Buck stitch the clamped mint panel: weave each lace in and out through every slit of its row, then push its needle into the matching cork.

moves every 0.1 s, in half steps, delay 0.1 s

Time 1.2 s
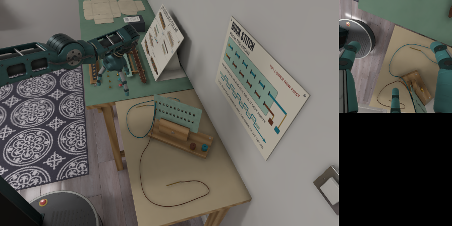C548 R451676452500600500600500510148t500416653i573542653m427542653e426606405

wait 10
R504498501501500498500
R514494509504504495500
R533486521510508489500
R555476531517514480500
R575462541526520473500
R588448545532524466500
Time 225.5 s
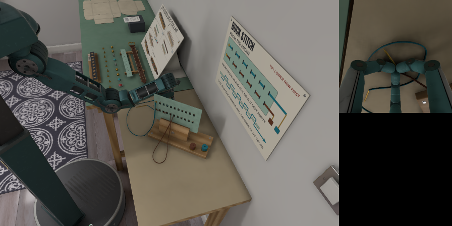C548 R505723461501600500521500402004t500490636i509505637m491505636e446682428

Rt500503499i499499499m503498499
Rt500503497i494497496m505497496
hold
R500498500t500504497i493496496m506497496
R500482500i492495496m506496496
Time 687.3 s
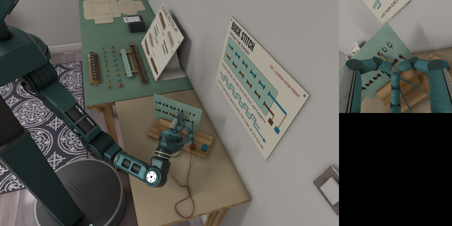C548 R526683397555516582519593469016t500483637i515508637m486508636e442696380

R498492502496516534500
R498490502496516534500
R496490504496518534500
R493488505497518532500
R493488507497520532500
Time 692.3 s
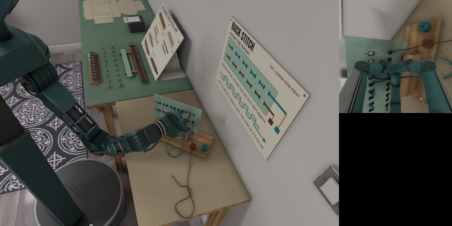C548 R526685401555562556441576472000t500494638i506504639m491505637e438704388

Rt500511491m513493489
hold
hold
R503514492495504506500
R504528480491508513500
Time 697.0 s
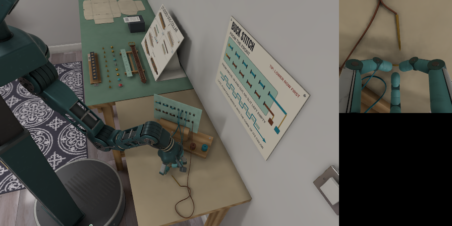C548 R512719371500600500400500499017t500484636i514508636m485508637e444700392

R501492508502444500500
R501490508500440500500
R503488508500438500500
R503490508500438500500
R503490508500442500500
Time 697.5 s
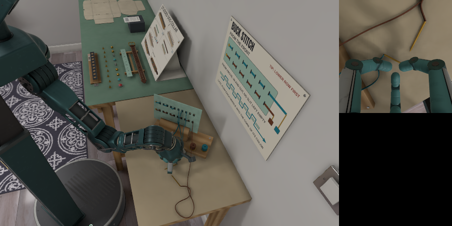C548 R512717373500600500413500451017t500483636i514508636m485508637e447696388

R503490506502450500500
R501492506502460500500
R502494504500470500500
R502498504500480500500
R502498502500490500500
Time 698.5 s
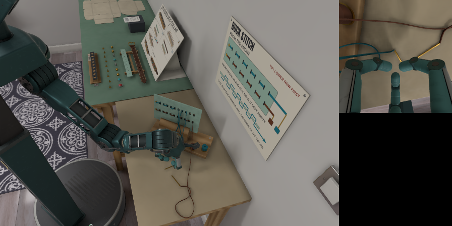C548 R513715375501600500445500416017t500483636i514508636m485508637e451690385

R499534488
R501528494500504500500
R502520498
R506514503
R512508505
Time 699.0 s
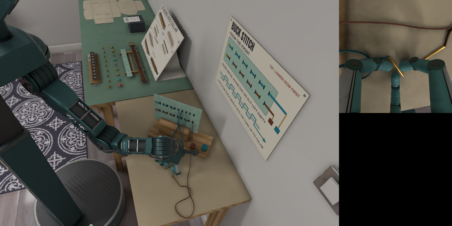C548 R513722373500600500442500419017t500484636i514508636m485508637e449692385

R515504508
R513504507
R510504505
R506504503
hold
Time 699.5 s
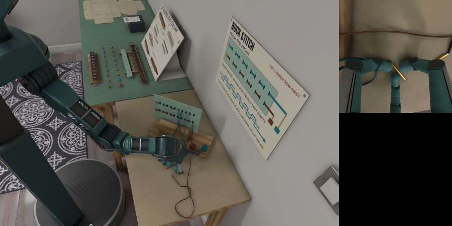C548 R516723375500600500442500419016t500484636i514508636m486508636e451691386

Ri500500501
hold
R502504500t500499501
Rm500500501
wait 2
R506502503t500499501
R510500505
R510502505t500499501
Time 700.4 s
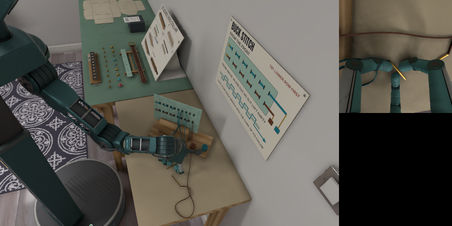C548 R517723375500600500442500419016t500484636i514508636m486508636e451691386

R508504505
hold
R502506502
hold
Rm501500501
Ri501501501
Rt500502501i498499501m503498501
Rt500505500i496498500m505497500
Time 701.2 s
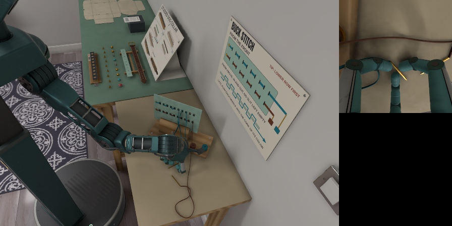C548 R518723376500600500442500419016t500484636i514508636m486508637e452690386

Ri495497500
Rt500505500i495497500m505497500
Rt500504500i496498500m504498500
Rt500504500i500500501m504498500
Rt500505500m505497500
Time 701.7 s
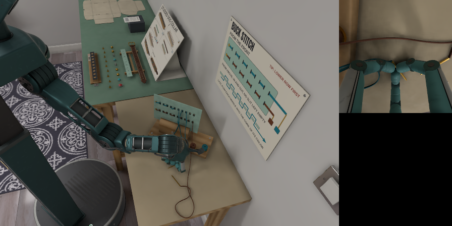C548 R519723376501600500442500418004t500490637i509505637m492505637e452690386

R500506500t500505499i500500499
Rt500506499m505497499
Rt500506499m506497499
Rt500507499
Rt500502498m503498498
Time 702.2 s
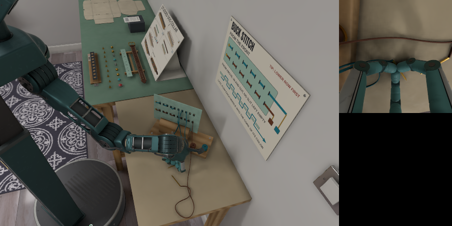C548 R519723376501600500442500418001t500494638i510506637m494504638e452690386

Rt500507494i491495494m509495492
Rt500512490i485492489m515491486
R500506500t500515487i482489484m519489482
R500496498t500515488
R498486498
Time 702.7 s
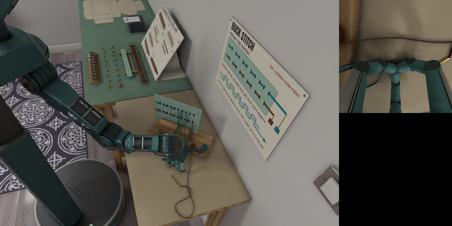C548 R519723376501600500442500418000t500494637i510506637m494503637e452690386

R498478500i482490485
R500478500
R500486500
hold
hold
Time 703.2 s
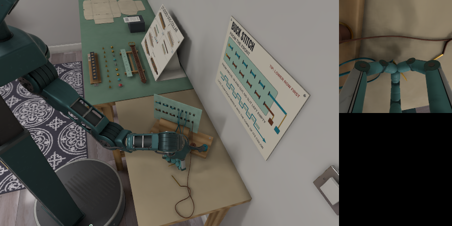C548 R519719376500600500442500419000t500494637i510506637m494503637e453688386

hold
hold
hold
R505488486496498496500
R511476471493496491500
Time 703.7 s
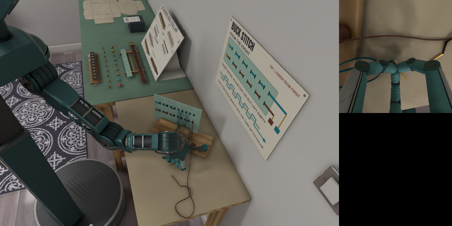C548 R518719376500600500442500419000t500494637i510506637m494503637e453688386

R517464454490496485500
R520454440486494482500
R522438424480492478500
R521426414474492475500
R518418409473492473500
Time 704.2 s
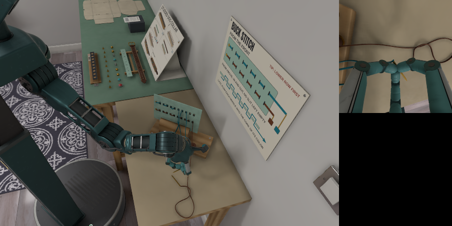C548 R524708362514598489446499416000t500494637i510506637m494503637e454683380

R514414409472490475500
R509412411470490477500
R505410412470492477500
R499408413468494479500
R495404415468494481500
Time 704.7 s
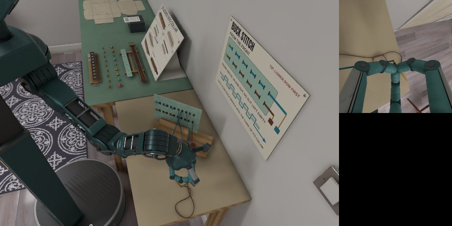C548 R528685337538587467452488413000t500494637i510506637m494503637e454673370

R490402421468492482500
R486402422466492482500
R480400425465494484500
R476398427465494486500
R471396433463494486500
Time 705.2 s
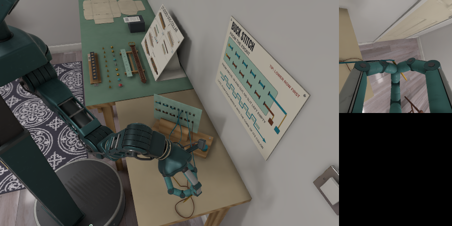C548 R525658315553566447454469417000t500494637i510506637m494503637e452663361

R469396436463496488500
R462392442463496490500
R460392445461496492500
R455394451461496492500
R451392455460498494500
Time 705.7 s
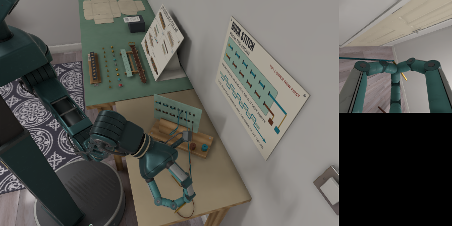C548 R516629298562538432454447429000t500494637i510506637m494503637e447652352

R446392458460498496500
R445390464460498496500
R441392470460500498500
R438392475458500500500
R436392481458502502500
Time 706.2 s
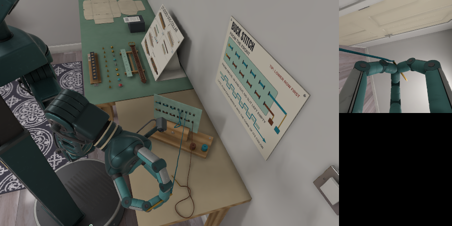C548 R502599287565509424453427451000t500494637i510506637m494503637e440640345

R433392487457502504500
R430394493457502506500
R430396499457504507500
R431400505457504507500
R435410509461504508500
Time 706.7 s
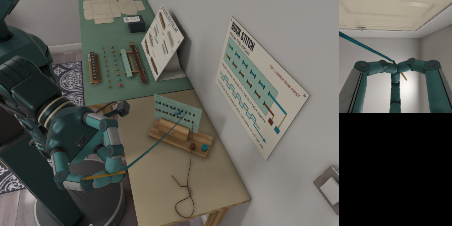C548 R484570284564482425456412484000t500494637i510506637m494503637e431628340

R447426506467504507500
R460440502475504505500
R471454485
R481462472
R485470472500500500500
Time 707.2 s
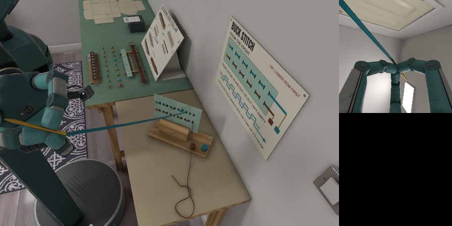C548 R471550284563467430461408509000t500494637i510506637m494503637e423618337

R488478479
R492482483
R494484485
hold
hold
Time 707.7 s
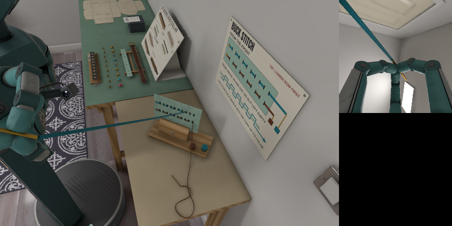C548 R469544278564467431462408509000t500495637i510506637m494503637e418610338

R498500498
hold
hold
hold
R497494494
R495490489
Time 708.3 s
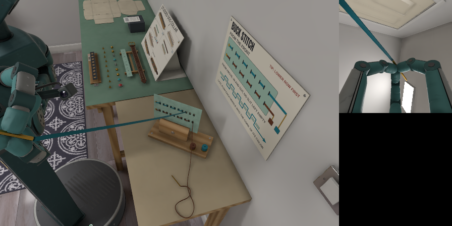C548 R468544278564467430462408509000t500495637i510506637m494503637e418610338

R495490493
hold
hold
hold
R497494492
R495490487
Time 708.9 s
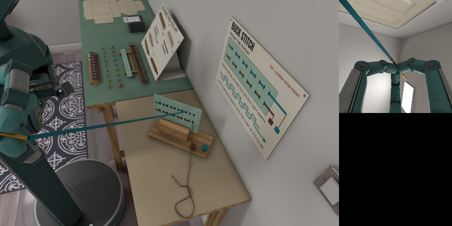C548 R468542277564467430462408509000t500495637i510506637m494503637e417608338

R493490491
hold
hold
hold
R501510508
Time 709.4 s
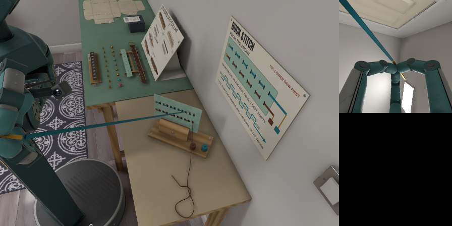C548 R468541276564467431462408509000t500495637i510506637m494503637e416606339

R508526523498500500500
R518542538490494503500
R529558553481486508500
R531578566473480511500
R528594573469476511500
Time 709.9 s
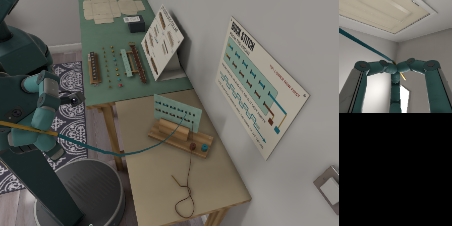C548 R471551285569463438464408516000t500495637i510506637m494503637e420619336

R522606575468474513500
R518610576468474513500
R514608578470474513500
R509608581470474515500
R505606581470476515500
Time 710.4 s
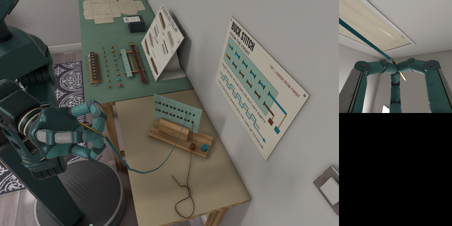C548 R477579306584458466469411533000t500495637i510506637m494503637e421651336

R503604583470476515500
R503602587470474515500
R503600589470472515500
R500598593470472515500
R500594595468474515500
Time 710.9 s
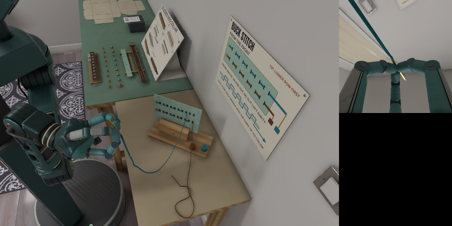C548 R478606329593464496471419550000t500495637i510505637m494503637e418676343

R500592595468472517500
R502590595466472517500
R504588595464470516500
R510588596462470516500
R518588592458470518500
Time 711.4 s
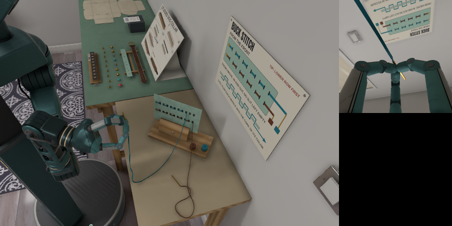C548 R478631356594482529467432566000t500495637i510505637m494503637e416694355

R529590588456470519500
R548588579459472522500
R567584567463476524500
R587576555467484525500
R600570545475492526500
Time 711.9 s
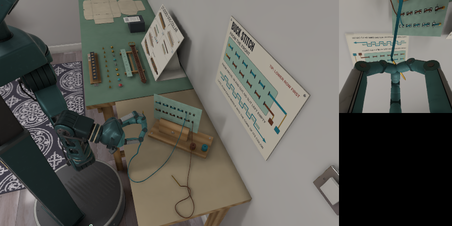C548 R491655377584514552460452578000t500495637i510505637m494503637e424703370

R606568541481502526500
R604568541483508524500
R598568543483512524500
R590566542483516524500
R574560540482516522500
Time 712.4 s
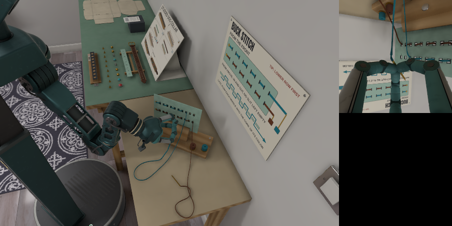C548 R518675389579542546472458586000t500495637i509505637m494503637e440703388

R557550534482514518500
R539536526487512511500
R524524517491510507500
R511514509494506503500
hold
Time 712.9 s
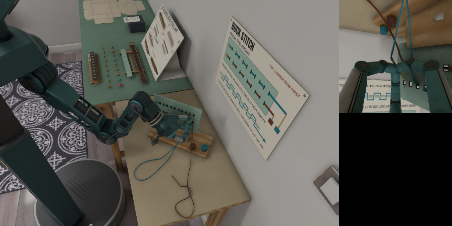C548 R529686396576556532486466593000t500495637i509505637m494503637e446702401

hold
hold
hold
hold
hold
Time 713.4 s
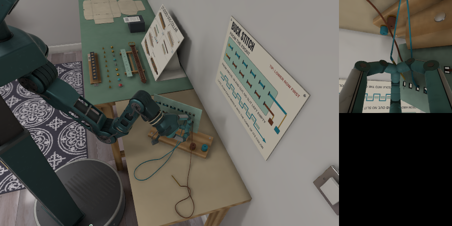C548 R529686396576557531487467593000t500495637i509505637m494503637e446702402

hold
hold
R499494508500498498500
R498488516500496498500
R500488518
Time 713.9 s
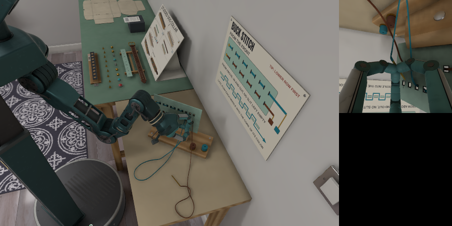C548 R529685397577556532485467593000t500495637i509505637m494503637e446702403

R502488514
R505490511
R505490511502500498500
R503490510
R503488510502500498500
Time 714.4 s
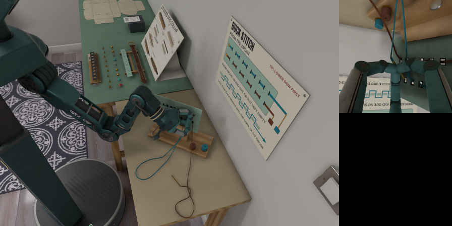C548 R530683400577555533484466593000t500495637i509505637m494503637e448700404

R505490513504500498500
R505492513506500499500
R503492508506500497500
R501496506508500497500
R502500502513500495500t500513490i485491486m517490485
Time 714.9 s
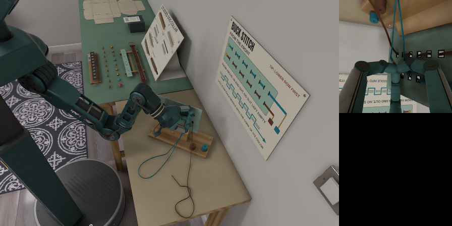C548 R531680403578552535484463591000t500495637i509505637m494503637e449699405

R500502502515500496500t500512491i486492488m515491487
R500502500513500495500t500511492i487493489m514492488
R502502500508500497500
R502502500506500499500t500512491i486492488m516491487
Rt500513490i484491486m517490485
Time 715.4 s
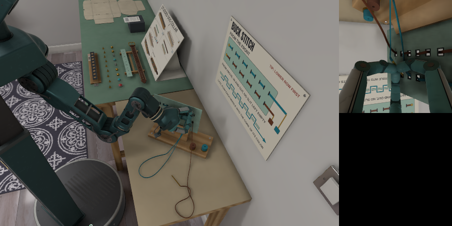C548 R531680404580546540482454587000t500495637i510506637m494503637e447701403

Rt500514488i483490484m518489483
hold
Rt500513490i484491486m517490485
Rt500510493i488493490m513492489
Rt500508494i491495492m511494492
R502504500t500507496i492496494m509495494
R502508498t500505496i494496495m507496495
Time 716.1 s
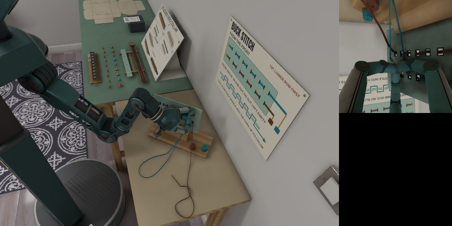C548 R531680404580545540482454587000t500495637i510506637m494503637e447701403

R501514494t500505497i495497496m506496496
R501520490t500504498i496497497
R499524488i496498497m505497497
R498526486500500502500
R499526486i496498497m505497497
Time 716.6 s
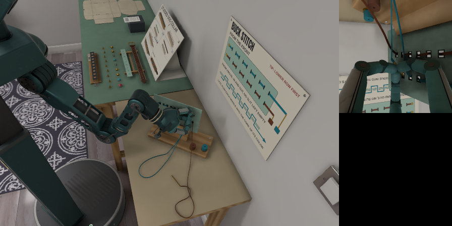C548 R531681403580544540482454587000t500494638i511506637m493504638e445702402

R499524488t500503498i496498498
R499520490m505497497
R497518492
Ri498499499
R500502498
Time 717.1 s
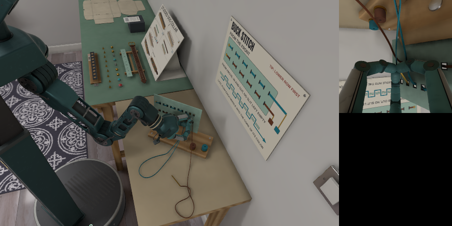C548 R530687399580545540482454587000t500494638i509505636m493504638e442705401

hold
hold
hold
hold
hold
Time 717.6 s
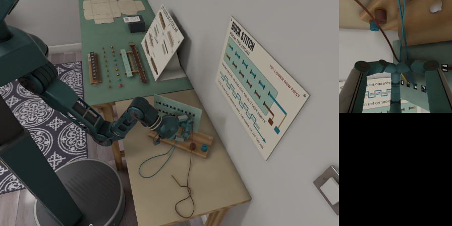C548 R530687399580545540482454587000t500494638i509505637m493504638e442705401

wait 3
Rt500505496i496498497m507496495
Rt500507494i494496495m509495493
R500496502t500508494i493496495m510494493
R500490504500500498500m510494493
R500482502499496494500
R498476500497494490500
R498472502497494488500
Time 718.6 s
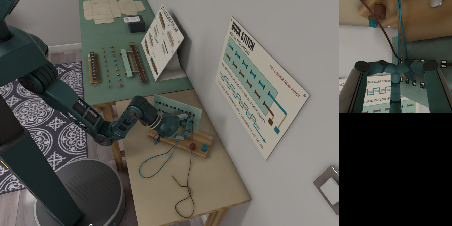C548 R530684400580543542479455587000t500494638i508505636m494504638e442704401

R499474506499494488500
R501478508499494490500
R503484508499496492500
R503488508499496492500
R501490506499496494500
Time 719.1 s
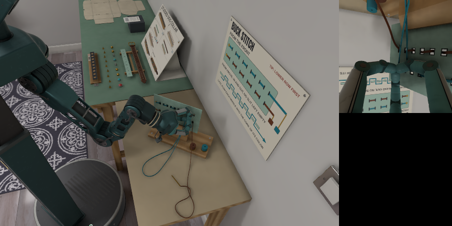C548 R531678401582536545471458586000t500494638i508505636m494504638e442704400

R502490504499496494500
R502490504499498494500
R501490506498498496500
R501490506
R502490504
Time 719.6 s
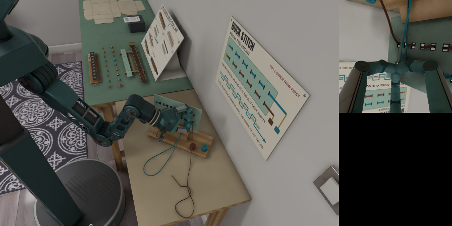C548 R531675403582533547467461586000t500494638i508505636m494504638e442705401

R500490504
R500492502
Rt500507495
R500500500t500503497i498499499m505497497
Rt500502497m504498497
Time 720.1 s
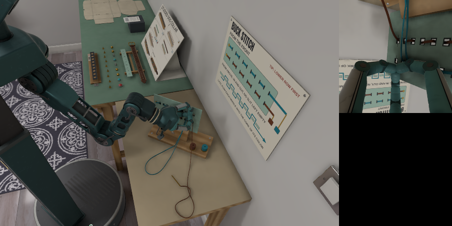C548 R531674403582533547467461586000t500494638i508505636m494504638e443703401

hold
hold
hold
Rt500503497m503498497
Rt500501498i499499499m502499498
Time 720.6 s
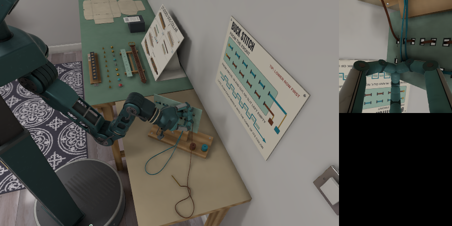C548 R531674403582533547467461586000t500493637i508505636m494504637e443703401

Rt500495499i502501500m497502499
Rt500490499i505503500m492505499
Rt500490500i506503501m491505500
Rt500494500
Ri502501500m497502500
R496502496
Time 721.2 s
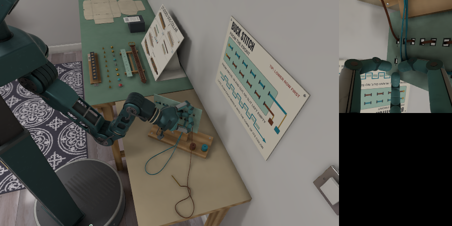C548 R531674403582533547467461586017t500482637i513508637m485509637e443703401

R493502487t500501500m501500500
R490502481
R488502481
R482498478
R473492473t500501500m501499500
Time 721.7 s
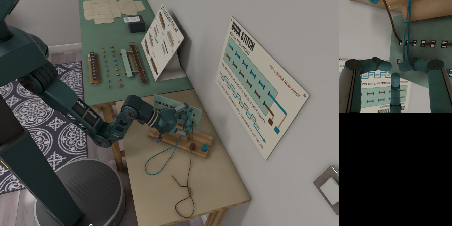C548 R529674400582533547467461586017t500483636i514508636m485509637e442704399

R476476475507504495500
R489454487515510492500
R503432494526516487500
R508416499534520482500
R512408501541524476500
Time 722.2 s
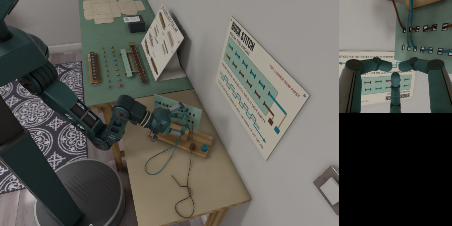C548 R526665395587523544470454584016t500484636i514508636m486508636e443703395

R516408504545528475500
R517414506549528475500
R519424506549526473500
R521434506551526473500
R521446508551526475500
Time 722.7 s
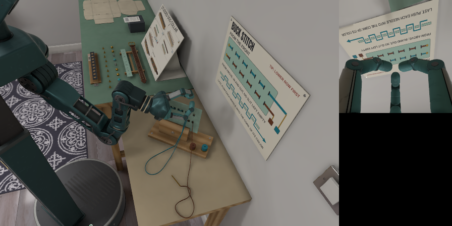C548 R530640395596487523475429565015t500484636i514508636m486508636e449698399

R521454510551526475500
R519464512551526473500
R519474514553524473500
R516486516553524475500
R514496520551526475500
